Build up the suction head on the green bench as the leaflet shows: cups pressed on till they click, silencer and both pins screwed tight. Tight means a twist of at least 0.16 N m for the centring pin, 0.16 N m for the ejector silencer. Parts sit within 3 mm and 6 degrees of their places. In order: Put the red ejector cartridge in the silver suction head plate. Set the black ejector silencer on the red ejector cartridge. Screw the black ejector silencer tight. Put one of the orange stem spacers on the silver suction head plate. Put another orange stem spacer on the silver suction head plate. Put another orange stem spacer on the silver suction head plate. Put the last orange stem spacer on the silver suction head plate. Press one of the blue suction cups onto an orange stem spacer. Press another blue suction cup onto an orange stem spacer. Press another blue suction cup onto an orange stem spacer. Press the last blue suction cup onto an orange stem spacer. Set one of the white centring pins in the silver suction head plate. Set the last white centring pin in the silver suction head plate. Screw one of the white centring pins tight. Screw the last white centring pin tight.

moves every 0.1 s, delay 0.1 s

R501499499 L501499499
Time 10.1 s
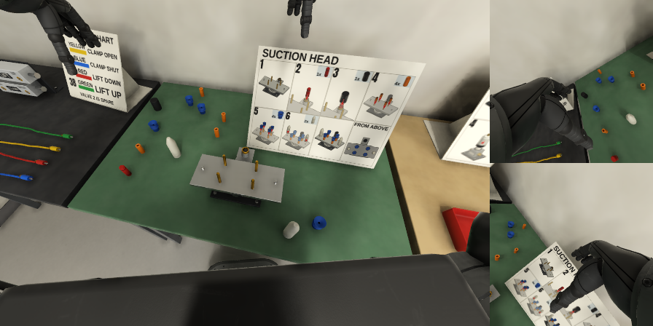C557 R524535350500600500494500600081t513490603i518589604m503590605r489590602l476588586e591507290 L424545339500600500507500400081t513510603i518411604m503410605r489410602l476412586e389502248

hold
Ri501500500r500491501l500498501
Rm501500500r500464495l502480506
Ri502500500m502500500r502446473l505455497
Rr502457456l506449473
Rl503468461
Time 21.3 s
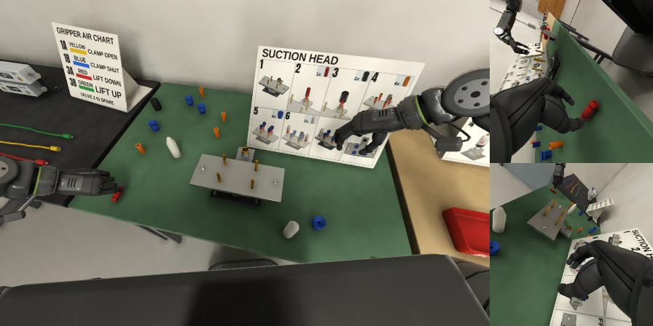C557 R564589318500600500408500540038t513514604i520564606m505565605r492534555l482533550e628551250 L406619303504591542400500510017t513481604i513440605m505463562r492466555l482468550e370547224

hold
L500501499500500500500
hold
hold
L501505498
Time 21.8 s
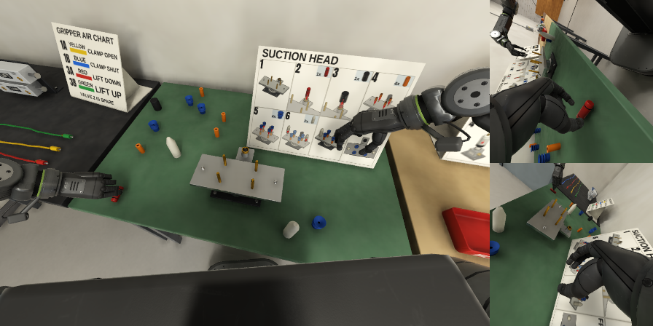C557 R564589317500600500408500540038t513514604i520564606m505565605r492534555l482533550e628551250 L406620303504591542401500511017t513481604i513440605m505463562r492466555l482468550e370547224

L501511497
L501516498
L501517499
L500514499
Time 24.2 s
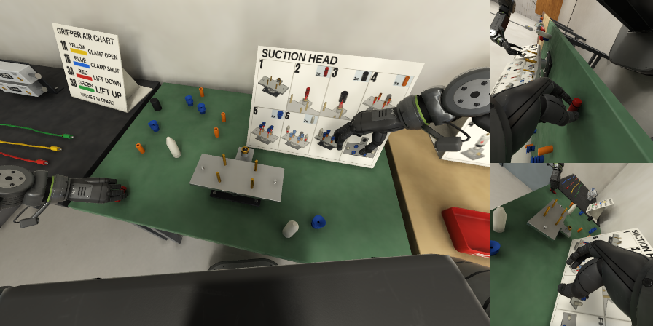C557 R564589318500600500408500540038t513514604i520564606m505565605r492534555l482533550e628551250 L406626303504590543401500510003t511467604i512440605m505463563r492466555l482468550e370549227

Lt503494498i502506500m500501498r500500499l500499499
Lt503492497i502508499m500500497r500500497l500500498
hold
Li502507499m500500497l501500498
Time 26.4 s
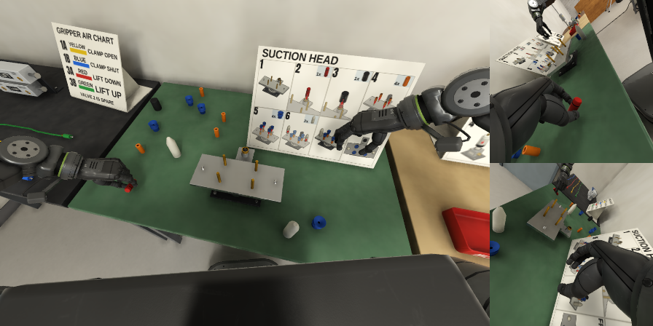C557 R564589317500600500408500540038t513514604i520564606m505565605r492534555l482533550e628551249 L417618307520598498404519479002t512466604i513441605m505463556r492465550l482466545e370556239

L516499507482490492500
L516499507482489492500
L515499507482489492500
L515499507482490491500
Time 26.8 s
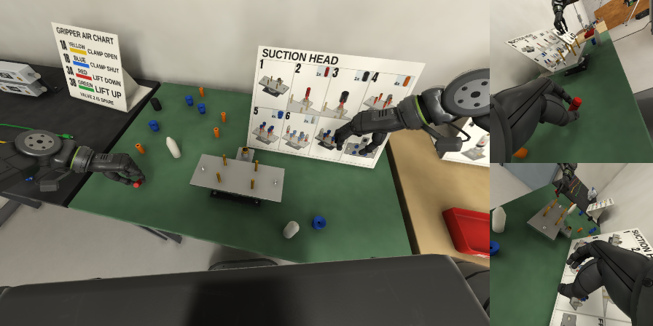C557 R564589317500600500408500540038t513514604i520564606m505565605r492534555l482533550e628551249 L422618309529594483409521465002t512466604i513441605m505463556r492465550l482466545e371559243

L515500507482490491500
L516501507482490492500
L516501507481490492500e505508517
L516501506481490492500
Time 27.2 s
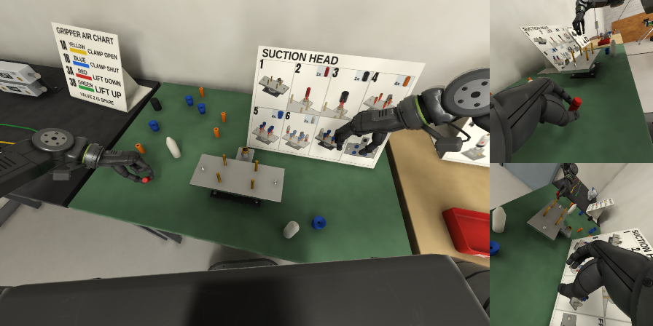C557 R564589317500600500408500540038t513514604i520564606m505565605r492534555l482533550e628551249 L428618311541585467416521450002t512466604i513441605m505463556r492465550l482466545e372563248

L515501506482489492500
L515501506482489492500
L515502506482489492500
L515503507482490491500
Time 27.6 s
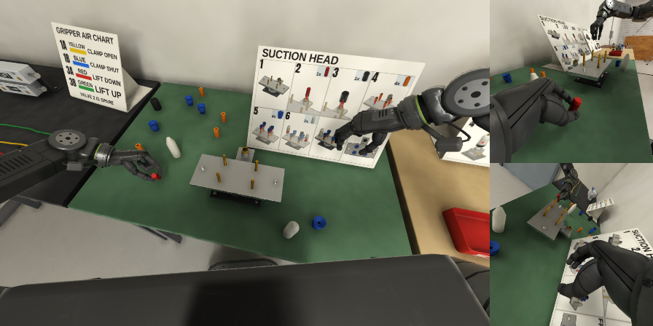C557 R564589317500600500408500540038t513514604i520564606m505565605r492534555l482533550e628551249 L434618313553572455425516436002t512466604i513441605m505463556r492465550l482466545e374565253

L516503506482490491500
L515504506481490492500
L515505505482490492500
L511509504486492494500
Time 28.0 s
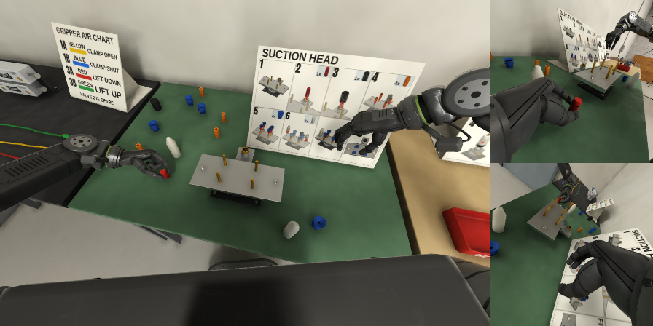C557 R564589317500600500408500540038t513514604i520564606m505565605r492534555l482533550e628551249 L440618315565555448434507425002t512466604i513441605m505463556r492465550l482466545e376569256

L507512501491494496500
L503509500495497498500
hold
hold
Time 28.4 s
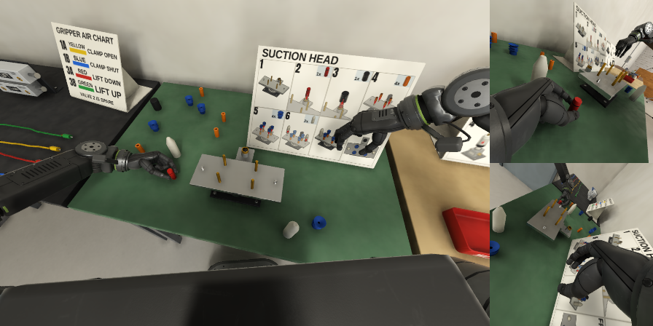C557 R564589317500600500408500540038t513514604i520564606m505565605r492534555l482533550e628551249 L443621317572544447441500420002t512466604i513441605m505463556r492465550l482466545e377572258

hold
hold
L500502499501500500500e501506499
L500504499502500500500e502509499
L500506499
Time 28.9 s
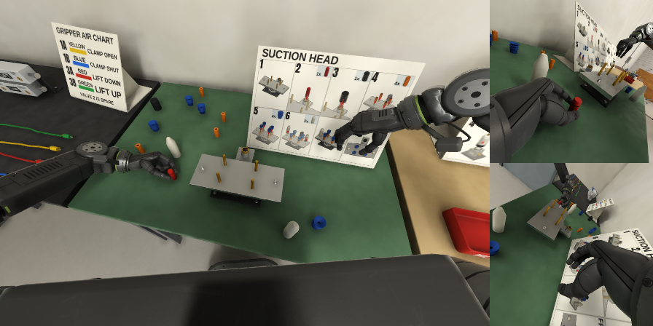C557 R564589317500600500408500540038t513514604i520564606m505565605r492534555l482533550e628551249 L443622317573543447441500419002t512466604i513441605m505463556r492465550l482466545e377573258

L500506499502500500500
hold
Lt500498500l500500501
Lt500499500i500501500l500500501
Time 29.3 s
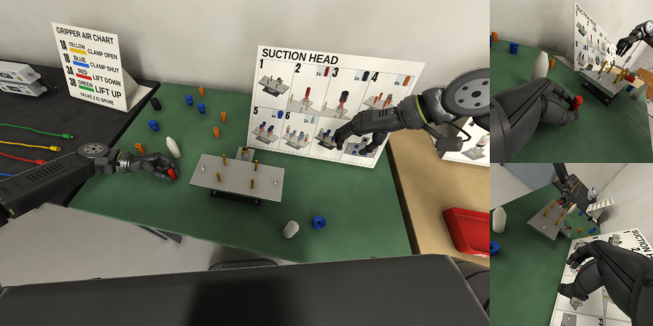C557 R564589317500600500408500540038t513514604i520564606m505565605r492534555l482533550e628551250 L443623317572545448441502420002t512466604i513441605m505463556r492465550l483466545e378574258

Lt500501500i500499500l499500500
Lt500502500i500498500l499500500
Lt500502500i500498500
Lt500503500i500497500
Lt500507500i500495500m500500501r500500501l500500501
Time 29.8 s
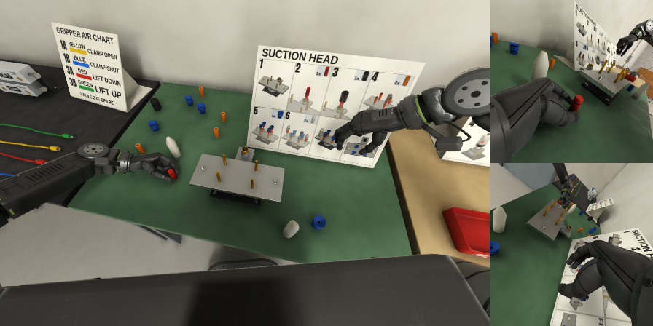C557 R564589317500600500408500540038t513514604i520564606m505565605r492534555l482533550e628551250 L443623317572545448441502419005t512468604i513439605m505463556r492466550l483466544e378574258

Lt500512500i500497500m500500503r500500502l500501503
Lt500511500i500501500m500501504r500501503l499501504
Li500503500m500500504l499501504
L500500499i500504500m500500503r500501502l498500504
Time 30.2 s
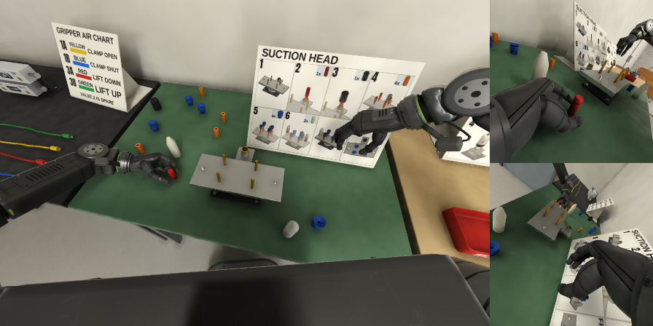C557 R564589318500600500408500540038t513514604i520564606m505565605r492534555l482533550e628551250 L443623317572545448441502419017t512479604i513436605m505464560r492466552l483468546e378574258

L501492499r499500502l499500504
L501481499t501501500l498500505
L501469499l499499504
L500464499500500500500r500500501l500499500
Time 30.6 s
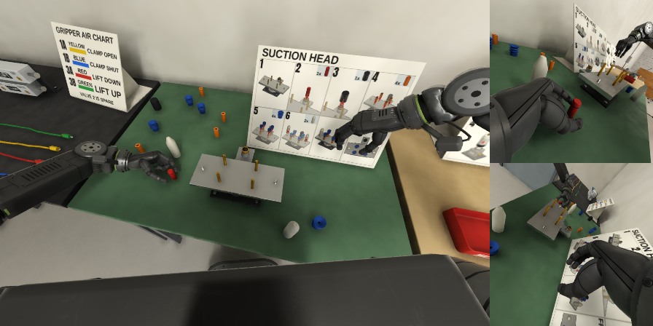C557 R564589317500600500408500540038t513514604i520564606m505565605r492534555l482533550e628551249 L443618317573545448441502419018t513481604i513439605m505463562r491466555l481468552e377572256

L500471499505502505500
L502482499510504510500
L503490499514505514500
L503493499516505516500
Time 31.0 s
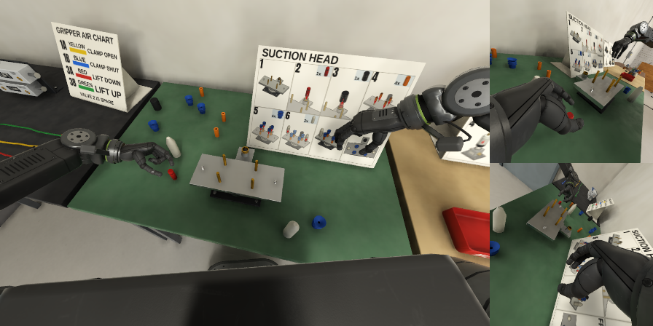C557 R564589317500600500408500540038t513514604i520564606m505565605r492534555l482533550e628551249 L443611317566556450438503422018t513482604i513439605m505463562r492467555l482467551e375568255

L503493499517505517500
L503493499517506517500
L503493499516506517500
L503494499516506517500
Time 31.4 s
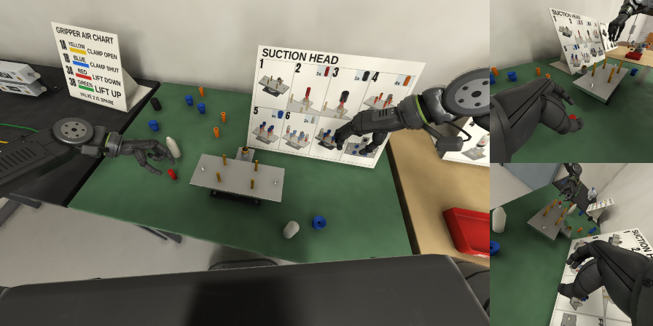C557 R564589317500600500408500540038t513514604i520564606m505565605r492534555l482533550e628551249 L444610317550577459432505427018t513482604i513439605m505463562r492467555l482467551e374564254

L503494499517505517500
L503495499517505517500
L503494498517505517500
L504495498516506516500
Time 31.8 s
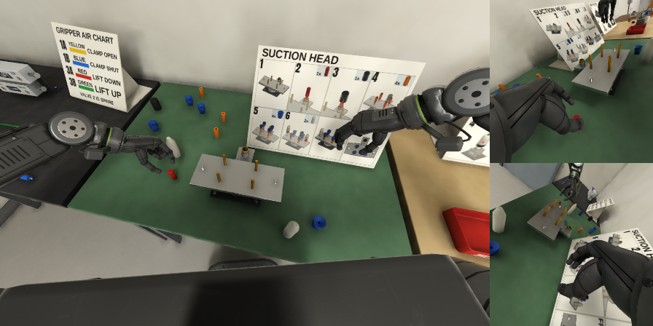C557 R564589317500600500408500540038t513514604i520564606m505565605r492534555l482533550e628551249 L444608317530592473427504432018t513482604i513439605m505463562r492467555l482467551e373561253

L504495498516506516500
L504495499516506517500
L503495498517505517500
L503495498516505516500
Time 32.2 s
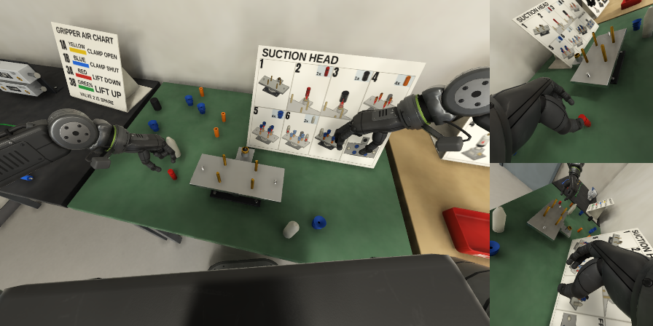C557 R564589317500600500408500540038t513514604i520564606m505565605r492534555l482533550e628551249 L445607318512598488422502437018t513482604i513439605m505463562r492467555l482467551e373560253

L503497498511503511500
L502498499
L501499499502501502500
hold
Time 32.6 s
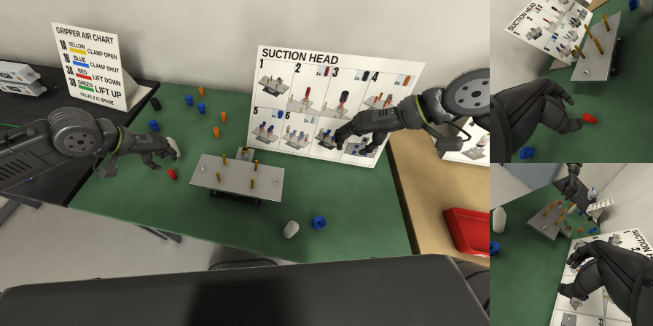C557 R564589317500600500408500540038t513514604i520564606m505565605r492534555l482533550e628551249 L445606318500600500420500440018t513482604i513439605m505463562r492467555l482467551e373559253

hold
hold
Lt500503501i500496501m500500504
Lt499512502i502487502m499498518
Lt500521501i504478501m498480536
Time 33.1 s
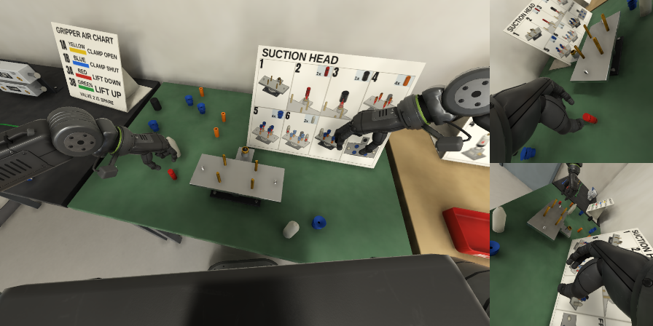C557 R564589317500600500408500540038t513514604i520564606m505565605r492534555l482533550e628551249 L445606318500600500419500441021t513483605i513437606m505464564r492467555l482467551e373559253

Lt500524498i505477497m500456537
Lt500518497i505485497m501452523
Lm502465507
Lt500504499
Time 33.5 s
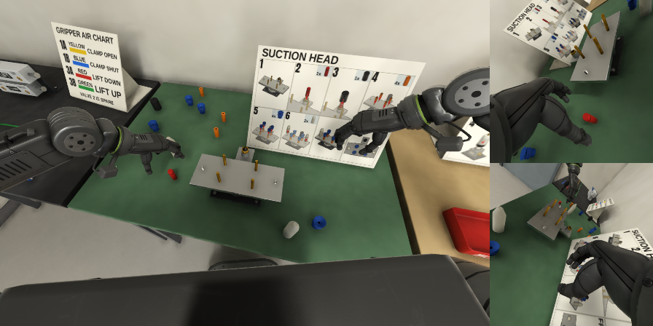C557 R564589317500600500408500540038t513514604i520564606m505565605r492534555l482533550e628551249 L445606318500600500419500441080t512508604i519412604m505420605r492467555l482467551e373559253

hold
hold
hold
L499509500t500492501i500507501m500504500
L499517502t500486501i500513501m500510500
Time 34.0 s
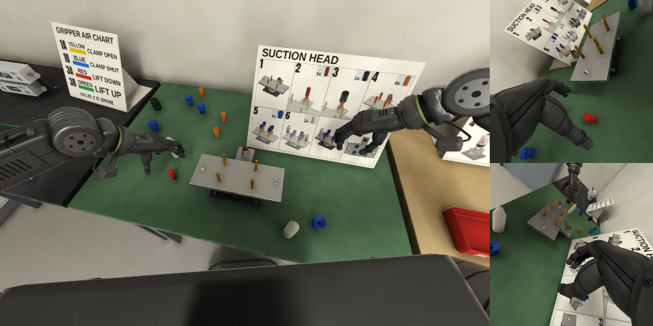C557 R564589317500600500408500540038t513514604i520564606m505565605r492534555l482533550e628551249 L445607318500600500419500441081t513509604i519413605m506412605r492467555l482467551e373559253

L499521502t500485501i500514501m500512500
L500519501t500488500i501512500m500512500
L500512499t500487500i501512500m500512500
L500506499t500486500i500511500m500512500
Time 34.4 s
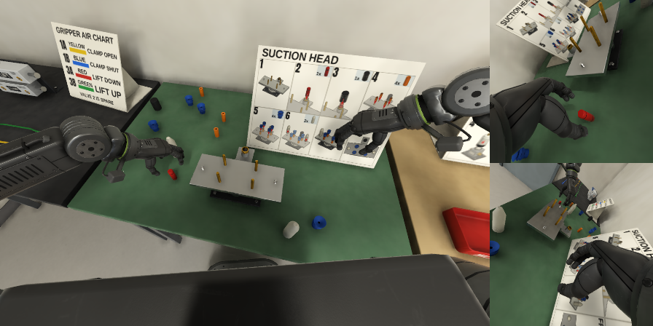C557 R564589317500600500408500540038t513514604i520564606m505565605r492534555l482533550e628551249 L445613319500600500419500441054t513494604i520428605m506425605r492467555l482467551e373561254

Lt500494500i500510500m500512500
Lt500496500i500505500m500505500
Lt500497500i500504500m500505500
Lm500504500
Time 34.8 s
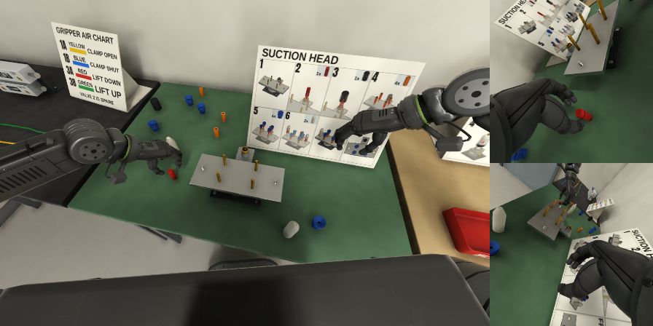C557 R564589317500600500408500540038t513514604i520564606m505565605r492534555l482533550e628551249 L445614319500600500419500441034t513484605i520439605m505437605r492467555l482467551e373562254

Li500503500m500503500l501500499
Li500501500
L499502499i500499500
L499507498i500499500
L499511498t500495500i500505500m500505500
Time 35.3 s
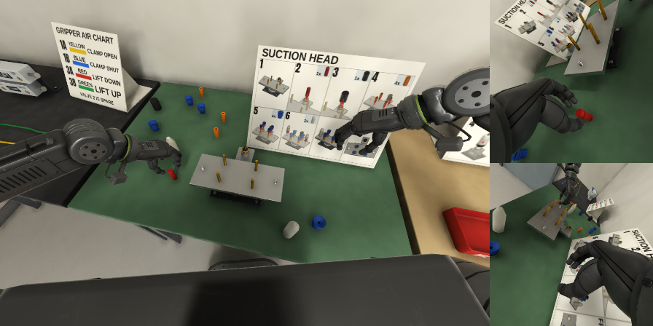C557 R564589317500600500408500540038t513514604i520564606m505565605r492534555l482533550e628551249 L445615319500600500419500441028t513481605i520441605m505440605r492467555l482467550e373562254

L499512499
L500510499t500495500i500506500m500505500
L500507499t500495500i500506500m500505500
Lt500496500i500506500m500505500
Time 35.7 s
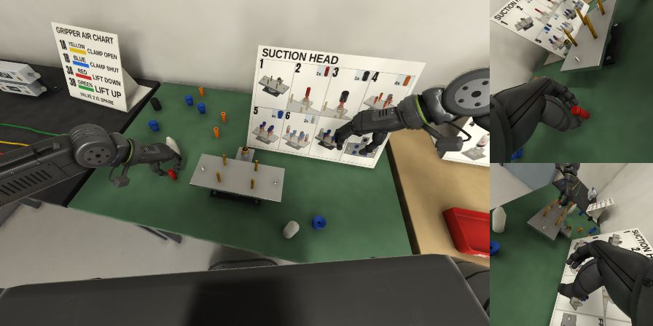C557 R564589317500600500408500540038t513514604i520564606m505565605r492534555l482533550e628551249 L444618318500600500420500441018t513476605i520447606m505445605r492467555l482467550e374563254

Lt500495500i500506500m500505500
Lt500500499i500501500m500505500
L500500499m500505500
Lm500505500
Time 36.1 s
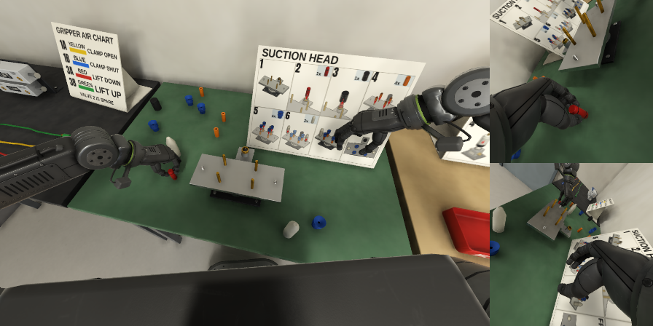C557 R564589317500600500408500540038t513514604i520564606m505565605r492534555l482533550e628551249 L444619318500600500419500441012t512475605i521450606m505452605r492467555l482467550e374563254

Lm500506500
Lt500496500i499504499m500501499
Lt500494499r500499498l500500499
L500498499i499504499m500500499r500500498l500500498
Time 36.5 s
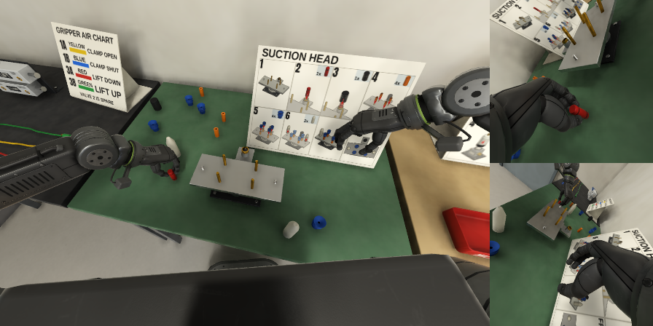C557 R564589317500600500408500540038t513514604i520564606m505565605r492534555l482533550e628551249 L445619318500600500419500441010t512476604i520450606m506455606r492467555l482467550e374563254

L500489499500501500500r500500497
L502477500500502500500t501495499r500500498l500500498
L511464502500506500500m499502499e502491511
L522456506500510500500e506491523
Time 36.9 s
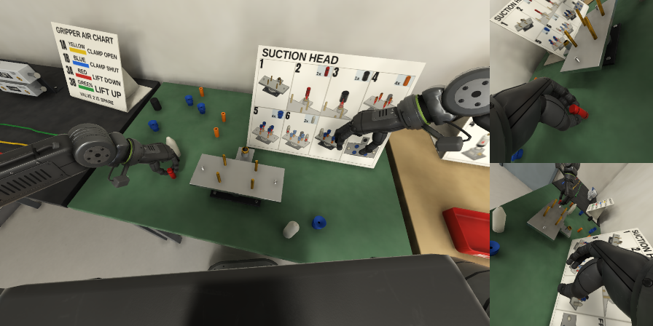C557 R564589317500600500408500540038t513514604i520564606m505565605r492534555l482533550e628551249 L445616318500600500419500441009t512474604i520451606m506454605r492466553l482467548e374562254

L537457510500513500500r500499499l500499499
L548463513500514500500
L556472515500514500500
L560479516500514499500
